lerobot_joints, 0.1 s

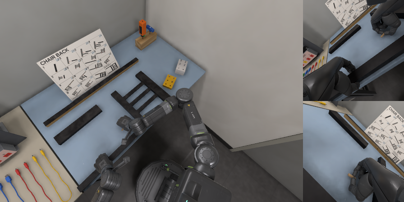R joints 78 54 -83 120 40 -75 74, 495 -198 -5, 0 1 -100, 100 -5 0, 0, tips 18 37 106, 19 55 107, 6 44 68, -10 40 61, -21 40 55. L joints 73 27 -77 118 36 -89 69, 458 13 15, 0 0 -100, -97 26 0, 26, tips 15 -26 124, 23 -67 125, 6 -67 125, -10 -43 56, -22 -42 51. Torso joints 202. Base. Camera 274 -46 930, 16 -40 -90, -87 -49 7
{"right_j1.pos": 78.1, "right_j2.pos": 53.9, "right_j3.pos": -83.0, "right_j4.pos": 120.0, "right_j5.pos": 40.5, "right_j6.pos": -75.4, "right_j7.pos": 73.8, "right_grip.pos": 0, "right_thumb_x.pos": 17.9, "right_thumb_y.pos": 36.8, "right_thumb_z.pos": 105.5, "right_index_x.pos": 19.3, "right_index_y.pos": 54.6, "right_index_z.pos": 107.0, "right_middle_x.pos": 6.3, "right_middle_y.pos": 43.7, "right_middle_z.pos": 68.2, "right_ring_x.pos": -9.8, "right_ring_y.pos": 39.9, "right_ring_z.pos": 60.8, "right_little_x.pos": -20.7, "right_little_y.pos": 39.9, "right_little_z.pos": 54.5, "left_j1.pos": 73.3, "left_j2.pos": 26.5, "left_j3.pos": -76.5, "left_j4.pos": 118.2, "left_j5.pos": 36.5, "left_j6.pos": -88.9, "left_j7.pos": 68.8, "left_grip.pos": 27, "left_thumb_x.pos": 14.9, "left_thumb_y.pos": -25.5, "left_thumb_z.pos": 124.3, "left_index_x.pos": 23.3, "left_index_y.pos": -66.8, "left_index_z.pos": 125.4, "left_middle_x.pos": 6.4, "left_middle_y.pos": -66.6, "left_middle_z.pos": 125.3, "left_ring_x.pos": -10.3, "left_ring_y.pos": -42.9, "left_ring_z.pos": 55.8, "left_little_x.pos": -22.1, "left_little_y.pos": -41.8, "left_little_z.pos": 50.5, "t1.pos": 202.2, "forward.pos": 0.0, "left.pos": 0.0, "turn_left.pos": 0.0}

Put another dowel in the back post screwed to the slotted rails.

{"right_j1.pos": 78.2, "right_j2.pos": 53.9, "right_j3.pos": -83.0, "right_j4.pos": 120.0, "right_j5.pos": 40.6, "right_j6.pos": -75.4, "right_j7.pos": 73.7, "right_grip.pos": 0, "right_thumb_x.pos": 18.4, "right_thumb_y.pos": 40.2, "right_thumb_z.pos": 104.0, "right_index_x.pos": 19.8, "right_index_y.pos": 51.5, "right_index_z.pos": 105.6, "right_middle_x.pos": 6.3, "right_middle_y.pos": 43.7, "right_middle_z.pos": 65.2, "right_ring_x.pos": -9.8, "right_ring_y.pos": 40.4, "right_ring_z.pos": 58.2, "right_little_x.pos": -20.7, "right_little_y.pos": 39.5, "right_little_z.pos": 53.2, "left_j1.pos": 73.4, "left_j2.pos": 26.5, "left_j3.pos": -76.5, "left_j4.pos": 118.2, "left_j5.pos": 36.5, "left_j6.pos": -88.9, "left_j7.pos": 68.8, "left_grip.pos": 12, "left_thumb_x.pos": 17.9, "left_thumb_y.pos": -53.5, "left_thumb_z.pos": 114.6, "left_index_x.pos": 21.9, "left_index_y.pos": -53.4, "left_index_z.pos": 121.7, "left_middle_x.pos": 5.5, "left_middle_y.pos": -52.2, "left_middle_z.pos": 119.7, "left_ring_x.pos": -10.4, "left_ring_y.pos": -43.1, "left_ring_z.pos": 55.7, "left_little_x.pos": -21.4, "left_little_y.pos": -41.0, "left_little_z.pos": 50.9, "t1.pos": 202.1, "forward.pos": 0.1, "left.pos": -0.2, "turn_left.pos": 0.0}
